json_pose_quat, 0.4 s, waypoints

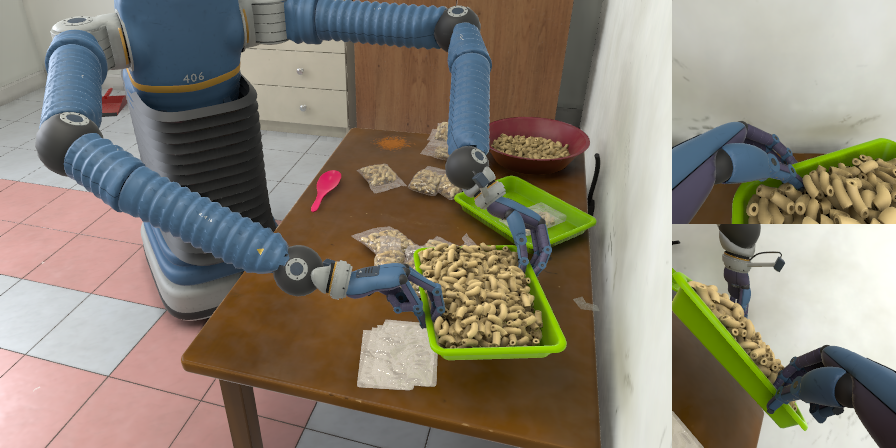R 1075 142 531, 45 50 -74, 33 68 65, 8, tips 14 37 144, 23 59 142, 6 61 142, -10 36 58. L 1049 387 528, 62 -34 -71, -44 -90 5, 4, tips 17 -31 145, 24 -56 143, 6 -45 143, -10 -43 138. Camera 1729 -307 1225, -77 34 -53, 43 90 -5
{"right": {"position": [1.075, 0.142, 0.531], "rotation": [0.164, 0.243, 0.901, 0.319], "gripper": 0.008, "thumb": [0.014, 0.037, 0.144], "index": [0.023, 0.059, 0.142], "middle": [0.006, 0.061, 0.142], "ring": [-0.010, 0.036, 0.058]}, "left": {"position": [1.049, 0.387, 0.528], "rotation": [0.109, 0.902, -0.200, 0.366], "gripper": 0.004, "thumb": [0.017, -0.031, 0.145], "index": [0.024, -0.056, 0.143], "middle": [0.006, -0.045, 0.143], "ring": [-0.010, -0.043, 0.138]}}

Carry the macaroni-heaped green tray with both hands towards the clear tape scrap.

{"right": {"position": [1.005, 0.073, 0.540], "rotation": [0.161, 0.243, 0.902, 0.319], "gripper": 0.000, "thumb": [0.016, 0.061, 0.139], "index": [0.022, 0.047, 0.138], "middle": [0.006, 0.049, 0.137], "ring": [-0.010, 0.036, 0.057]}, "left": {"position": [0.978, 0.318, 0.540], "rotation": [0.110, 0.902, -0.200, 0.366], "gripper": 0.000, "thumb": [0.017, -0.052, 0.142], "index": [0.021, -0.038, 0.136], "middle": [0.005, -0.035, 0.138], "ring": [-0.010, -0.039, 0.136]}}
